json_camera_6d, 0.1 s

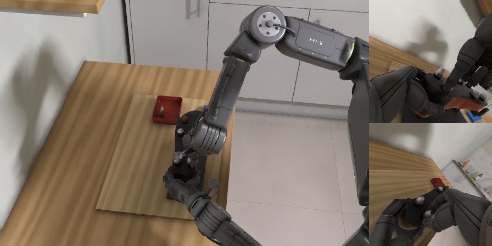R 17 103 1307, 1 74 68, -31 -64 70, 6, tips 12 26 104, 14 52 105, 6 38 53, -9 35 48, -18 35 43. L 1 137 1335, 14 -46 87, 99 10 -11, 59, tips 14 -5 105, 17 -77 105, 3 -76 105, -11 -74 102, -23 -73 92. Base. Camera 1118, 0 -73 -68
{"right": {"position": [0.017, 0.103, 1.307], "rotation": [-0.952, 0.210, -0.221, -0.305, -0.644, 0.702], "gripper": 0.006, "thumb": [0.012, 0.026, 0.104], "index": [0.014, 0.052, 0.105], "middle": [0.006, 0.038, 0.053], "ring": [-0.009, 0.035, 0.048], "little": [-0.018, 0.035, 0.043]}, "left": {"position": [0.001, 0.137, 1.335], "rotation": [0.034, -0.880, -0.474, 0.989, 0.098, -0.111], "gripper": 0.059, "thumb": [0.014, -0.005, 0.105], "index": [0.017, -0.077, 0.105], "middle": [0.003, -0.076, 0.105], "ring": [-0.011, -0.074, 0.102], "little": [-0.023, -0.073, 0.092]}, "base": [0.000, 0.000, 0.000]}

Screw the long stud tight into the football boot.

{"right": {"position": [0.017, 0.102, 1.306], "rotation": [-0.991, 0.098, -0.096, -0.137, -0.675, 0.725], "gripper": 0.000, "thumb": [0.012, 0.028, 0.104], "index": [0.014, 0.051, 0.104], "middle": [0.006, 0.038, 0.053], "ring": [-0.009, 0.035, 0.047], "little": [-0.018, 0.036, 0.042]}, "left": {"position": [0.001, 0.137, 1.335], "rotation": [0.035, -0.881, -0.473, 0.989, 0.098, -0.109], "gripper": 0.044, "thumb": [0.014, -0.035, 0.100], "index": [0.017, -0.061, 0.105], "middle": [0.004, -0.066, 0.104], "ring": [-0.010, -0.069, 0.102], "little": [-0.024, -0.074, 0.092]}, "base": [0.000, 0.000, 0.000]}
